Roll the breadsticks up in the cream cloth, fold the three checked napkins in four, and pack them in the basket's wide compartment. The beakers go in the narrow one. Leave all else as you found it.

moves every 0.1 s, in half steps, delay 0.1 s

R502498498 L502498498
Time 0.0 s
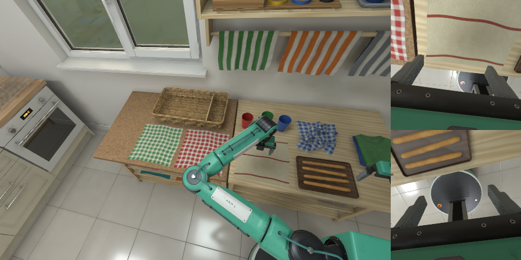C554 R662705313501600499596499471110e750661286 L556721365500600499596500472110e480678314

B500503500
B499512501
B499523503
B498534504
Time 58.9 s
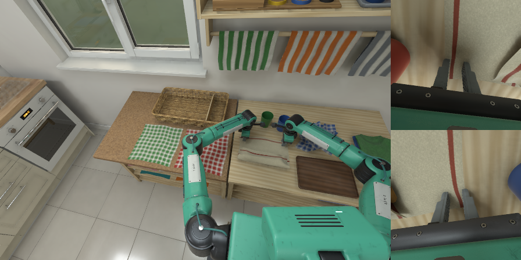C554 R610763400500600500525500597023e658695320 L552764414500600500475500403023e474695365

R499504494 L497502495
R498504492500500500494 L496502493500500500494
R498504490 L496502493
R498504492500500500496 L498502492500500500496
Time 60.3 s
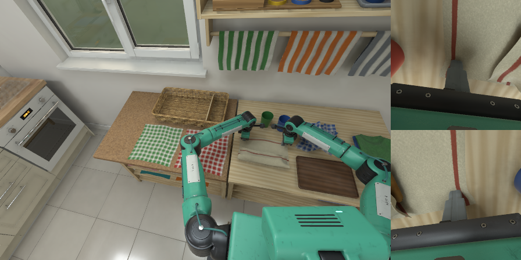C554 R609763397500600500525500597000e660695319 L551764412500600500475500403000e472696364

R502490498 L498488498500500500500e505490503
R503492497500500500540 L496492499500500500540
R503496497
R503498497 L498498500
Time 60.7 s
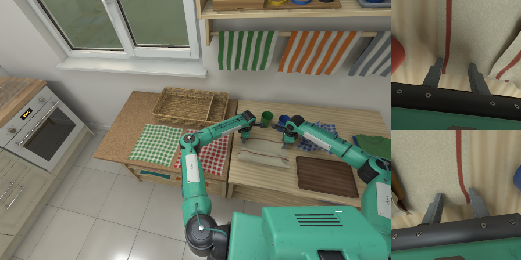C554 R610762397500600500525500597049e660694319 L550762412500600500475500403049e471694365

L498498500
hold
hold
R500502498 L500502498
R500504498 L500506498
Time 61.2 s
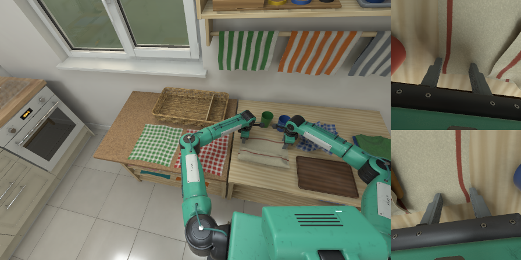C554 R610762397500600500525500597049e661694319 L550763412500600500475500403049e471694364

R500506498 L500508498
R500506498 L500508498
hold
R500504498500500500493 L500504498500500500493
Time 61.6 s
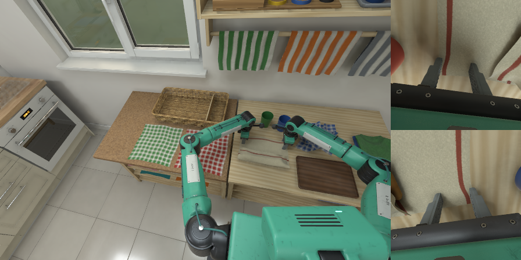C554 R610763397500600500525500597048e660694319 L550764412500600500475500403049e471695364

R499504496 L499504496
R499504494500500500493 L499502494500500500495
R499504494 L499502494
R498504492500500500494 L499504494500500500495
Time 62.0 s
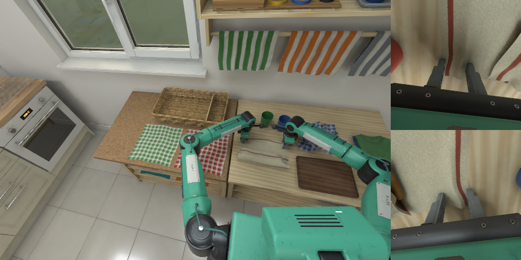C554 R610763396500600500525500597038e661694319 L550764411500600500475500403037e471695364

R498504492 L498502492
R498504492500500500496 L496502493500500500496
R498504492 L496504493
R498504492500500500494 L497502495500500500494
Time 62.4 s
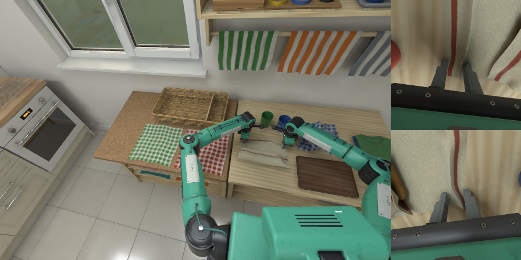C554 R610763395500600500525500597028e661694318 L550764410500600500475500403028e470695364

R498504492 L496502493
R498504492500500500496 L496504493500500500496
R498504492
R499504494 L499502494
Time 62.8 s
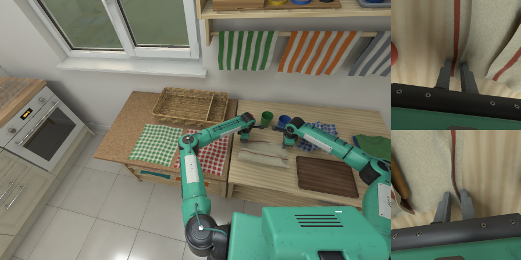C554 R610763394500600500525500597018e662694318 L550764409500600500475500403018e469695364

R499504494
L497504497
hold
hold
R499504496500500500493 L497502495500500500493
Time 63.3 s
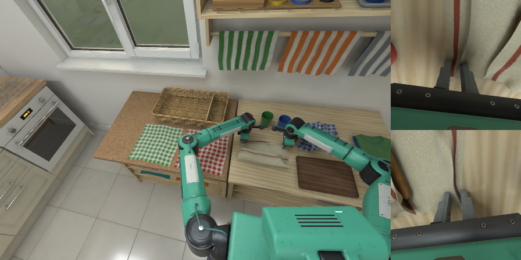C554 R609763394500600500525500597018e662694318 L550764409500600500475500403018e469695364

R498504492 L496502493
R498504490500500500496 L496504493500500500497
R498504490 L498504492
R498504492498500500497 L498502492500500500497
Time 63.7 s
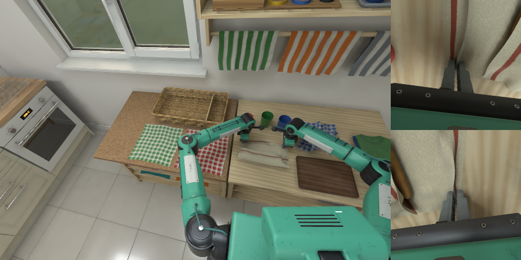C554 R609763393500600500525500597005e663695317 L549764408500600500475500403006e468695364

R500504492 L496504491
hold
hold
hold
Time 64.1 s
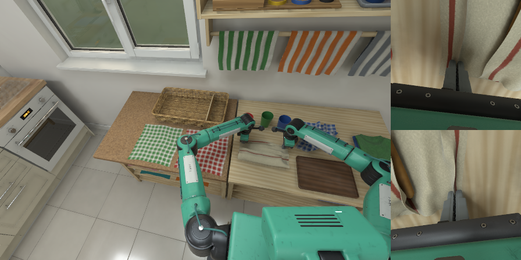C554 R609763392500600500525500597002e663695317 L549764407501600500475500403002e467695364

R499504496500502500504
R499500496 L499500496
R499494494500500500500 L499492494
R499484494 L497482495
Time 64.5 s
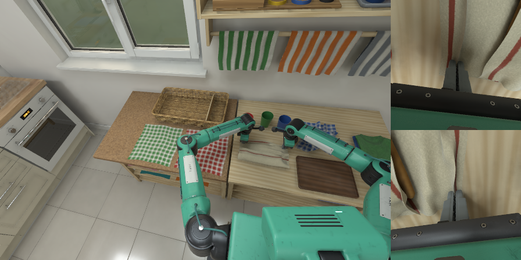C554 R609763392500600500525500597002e663695317 L549764407500600500475500403002e467695364

R498474490 L496472493
R497468486504500499500 L496468489502500500500
R495468485508500498500 L495468485508500498500
R494468481512500497500 L495468478514500497500
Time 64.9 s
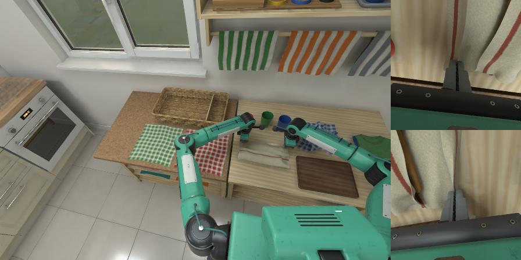C554 R608757389501600503525497597002e666692315 L548757405501600503475503403002e464692364

R493468475514500497500 L493468475514500497500e472482496
R492470471514500497500 L492470471514500497500e472480496
R491474469514500497500e519484486 L491474469514500497500
R491478465514500497500 L491478465514500497500
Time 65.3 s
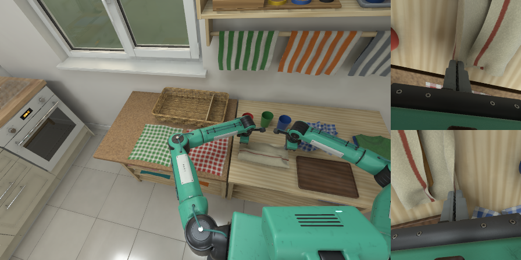C554 R607751383503599514525486596002e672688311 L547751399503599514475514404002e457688362

R490480463514500497500 L488482464513500495500
R489488459514500497500 L488488462513500495500
R487494460514500497500 L487494460514500497500
R488500462513500495500 L487500460514500497500
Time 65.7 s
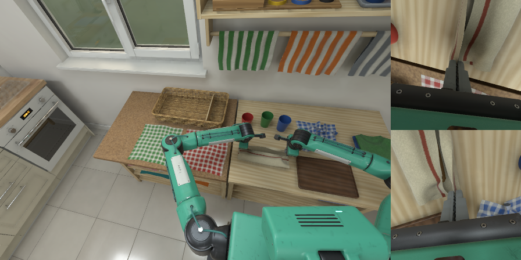C554 R604748375505597525525475594002e676687307 L544748391506597525476526406002e450687360

R488506462513500495500 L490506461514500497500
R491510465514500497500 L489510468514500497500
R491512469514500497500 L492514471514500497500
R492514473514500497500 L492514473514500497500
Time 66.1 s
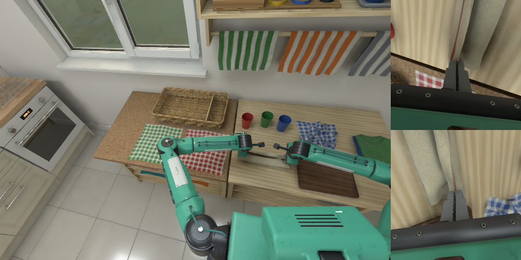C554 R602750368508593535524464590002e679689304 L542751383509593535476536410002e445689358

R493516477514500497500 L493514477514500497500
R494512481512500497500e500506498 L494512483512500497500
L498504490
hold
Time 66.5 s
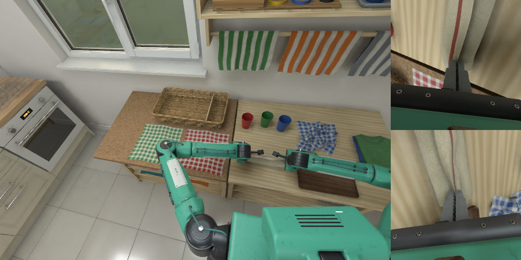C554 R601753364510590542523457587002e679691303 L541753380510590542477543413002e443692357

hold
hold
R500498498502500500510 L500498498500500500510
R500498498502500500508 L500498498500500500508
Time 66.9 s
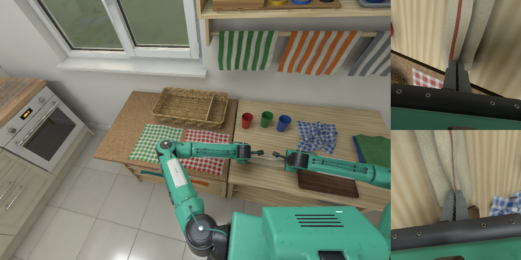C554 R601753364510590542523457587012e679691303 L541753380510590542477543413011e443692357

hold
hold
L500500498
R500504492494500501500 L496506493496500501500
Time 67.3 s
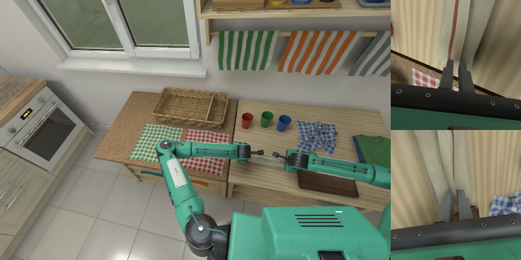C554 R601753364510590542523456587010e679691303 L541753380510590542477543413010e443692357

R499512484488500503500 L493512485490500502500
R496514480486500503500 L492514481486500503500
R493514479484500503500 L493514479484500503500
R493514479482500504500 L493514479482500504500
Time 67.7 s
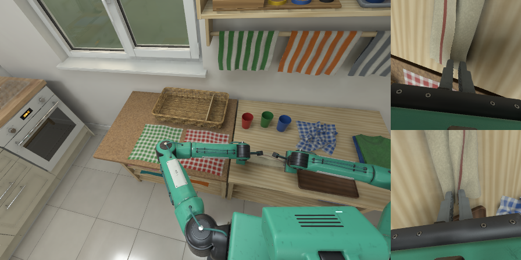C554 R600756361508594533524466591010e679692303 L539756376508594533476534409010e443693357

R493514479480500504500 L493514479481500506500
R493514477478500505500 L493514479479500507500
R493514477481500506500 L495514478478500505500e505500503
R493512477481500506500 L493512477480500504500
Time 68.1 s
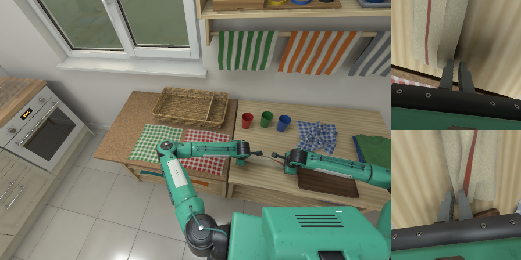C554 R599759356504598518525481595010e678693304 L538760372505598518475518405010e444693357

R493510477482500504500 L493508477482500504500
R493508477484500503500 L493506477484500503500
R493504475486500503500 L493504475486500503500
R492500473486500503500 L494500473489500504500
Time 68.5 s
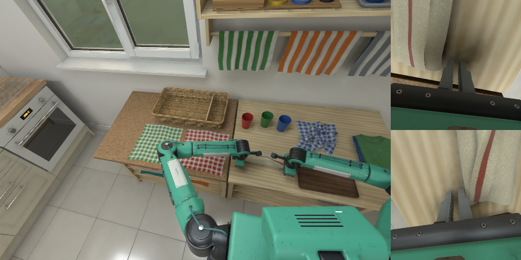C554 R597761351502600506525494597010e678695304 L536762367502600506475506403010e444694357

R492496473489500504500 L492496473489500504500
R493490475493500504500 L493490475492500502500
R493484477 L493484477
R494474481e502482502 L494474481
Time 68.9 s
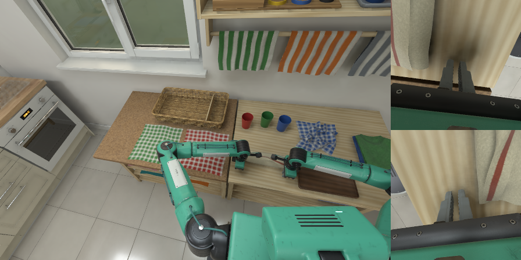C554 R596760346499600500525500597010e678695304 L535760362500600500475500403010e443694356

R497468484 L494468483
R498478490 L496478489
R499490496 L499492496
R500498498
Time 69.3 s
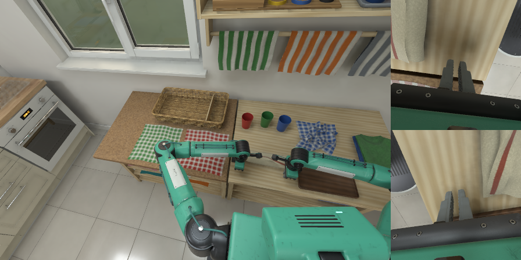C554 R595755344499600500525500597010e679691304 L534756360500600500475500403010e442692356

hold
hold
R500496498500502500500 L500496498500498500500
R500496498500504500503 L500494498500496500503
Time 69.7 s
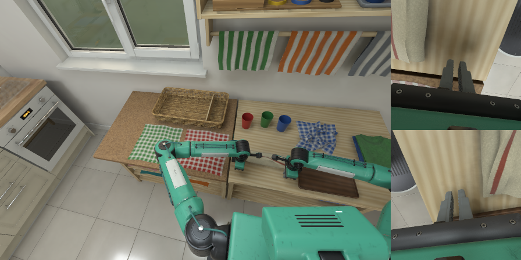C554 R595755344499600500526501597010e679691304 L534756360500600500475500403010e442692356

R498494500502508500500 L502492500500490500503
R498490502500514500500 L504490501500486500500
R499488504500520500500 L505488505500482500500
R498488509500526500504 L508488509500476500504
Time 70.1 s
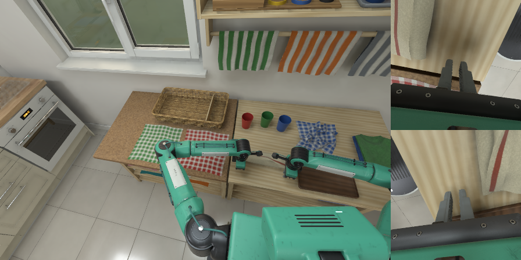C554 R595754345499600500536500593013e678691304 L535754361500600500485500401013e443691357

R497488513500530500500 L513488512500470500500
R497488515500532500503 L516488515500468500503e518496508
R496490517500534500500 L516490517500466500500e516492509
R496492517500534500503 L516490517500466500504
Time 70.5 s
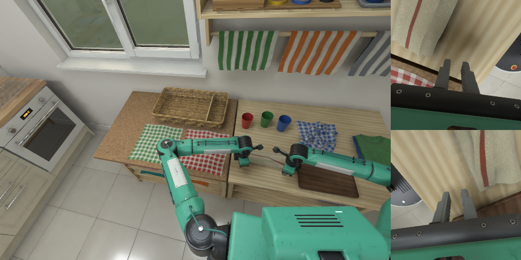C554 R594751348500600500558500582020e677691306 L538752364500600500510500400020e446690358

R496492517500534500500 L516492515500466500500
R496494517500534500503 L516494515500466500503
R496496519500534500500 L516494517500466500500
R496496519500536500504 L516494517500466500503
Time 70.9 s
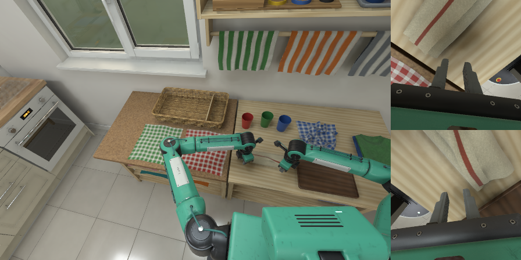C554 R593750353500600500577500564026e675692308 L542750368500600500536500407027e450691360

R494494520500536500500e486496513 L516496517502466500500
R494494520500534500500 L518496517502466500503
R496496519502534500500 L516496517500466500500
R496498517502534500506 L516496517500466500503
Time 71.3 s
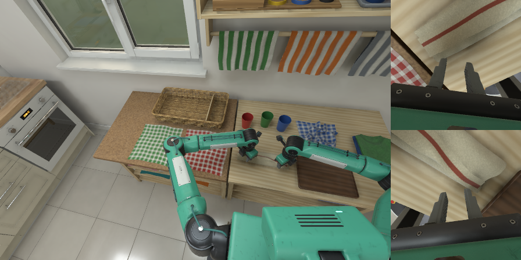C554 R592750357500600500591500540030e672691310 L545750372500600500559500419033e454691361

R496498517500534500500 L518498517500466500500
R496498519500534500503 L516498517500466500503
R496498519500534500500 L516498517500466500500
R496500519500534500503 L516498517502466500503
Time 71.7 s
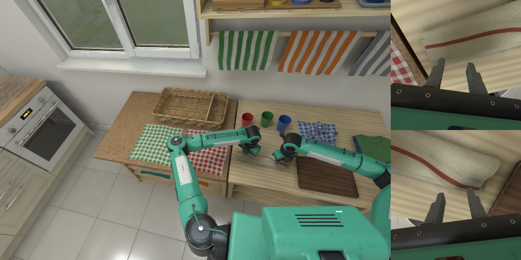C554 R591750362500600500599500515039e670693312 L549750377500600500578500438039e458692362

R496500519500534500500 L516498517502466500500e522500506
R498500519500534500500 L516498517500468500500e522500506
R497500517502532500500 L514500516500470500500e519504504
R499502515502528500503 L511502514500472498504e515502503
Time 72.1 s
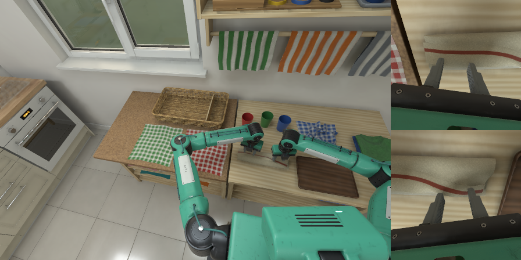C554 R591750367500600500599500489042e667694314 L553750381499600500591501459042e462692363

R498502511500522500500 L509500512500478498500e515502503
R500502508500516500500 L506500509502484500500
R499502504500512500500 L503502503502488500500
L502502502500492500500
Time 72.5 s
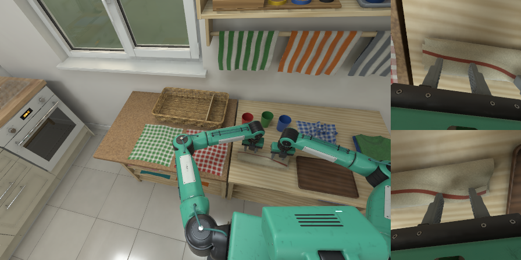C554 R591751369500600500597500475045e666694315 L554751383500600500596500473046e463693363

R500498500500502500500
L500498498
hold
hold
R500506498 L500510500
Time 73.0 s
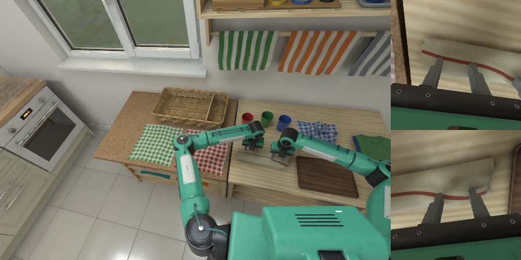C554 R591751369500600500597500474045e666694315 L554751383500600500597500474046e464693363

R500514500 L500520502
R500518500e498504500 L500524502
R500516498 L500522500
R500510498 L500516498
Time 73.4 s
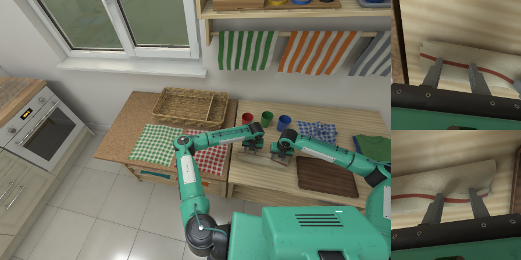C554 R591754369500600500597500474045e666695315 L554755384500600500597500474046e464695363

R500506498 L499510496
L498502492
L496498489
L495494485
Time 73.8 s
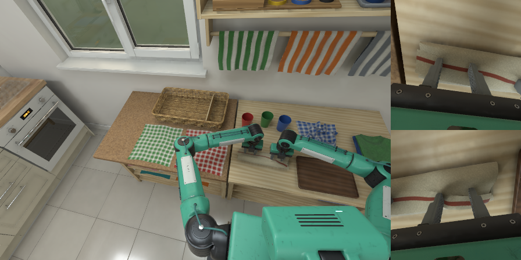C554 R591756369500600500597500474045e666696315 L554757383500600500597500474046e464696363

R499498496 L494492483
R498498492 L494492483
R497498488 L496492482
R497498486 L496494482
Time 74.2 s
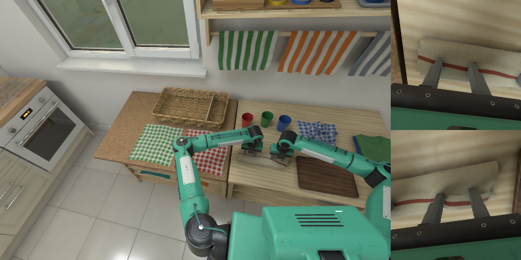C554 R590756368500600500597500474045e666696314 L553756380500600500597500474046e462696362

R497498484 L495498485
R494498483 L494498483
R494498483 L496498482
R495498485 L497500484
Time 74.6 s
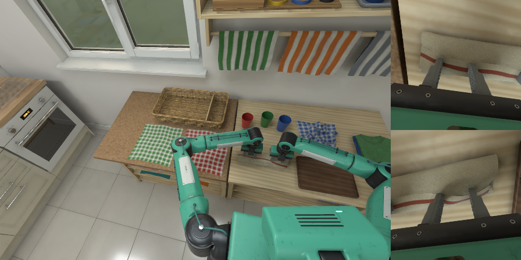C554 R589756365500600500597500474045e667696314 L552756376500600500597500474046e460696362

R495498487 L495500485
hold
L499498496
hold
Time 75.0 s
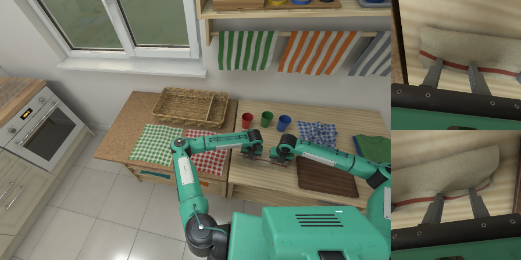C554 R589755363500600500597500474045e667697314 L551756374500600500597500474046e460697362

hold
R498502492 L498500490
R497504486 L495504485
R496502482 L494504483
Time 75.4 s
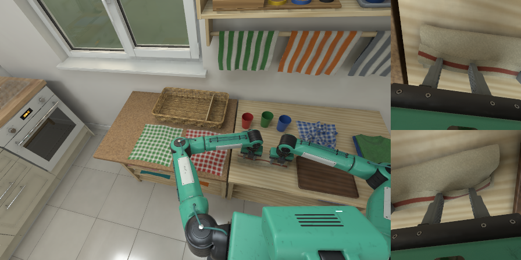C554 R589756362500600500597500474045e667697313 L551757373500600500597500474046e459697362

R494502483 L494502481
R495504485 L494502481
R495504485 L496504480e498496500
R496504482 L496506480e498496500
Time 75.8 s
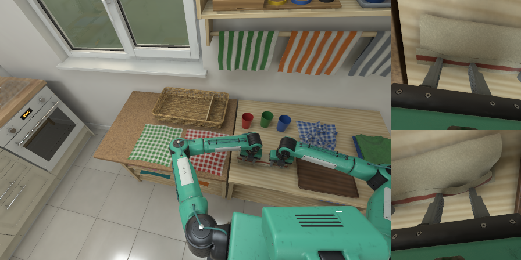C554 R587757359500600500597500474045e668698313 L550758369500600500597500474046e458697361

R496506482 L494506481e493506497
R494508483 L494508481
R494508483 L494508483
R495510485 L495510485
